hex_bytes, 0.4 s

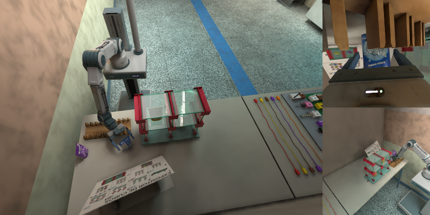R -237 919 299, 62 42 -67, 73 1 68, 101. Base. Camera 1825, -1 85 53, 100 1 0

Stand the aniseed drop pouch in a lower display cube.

80180580680880180652A800800800
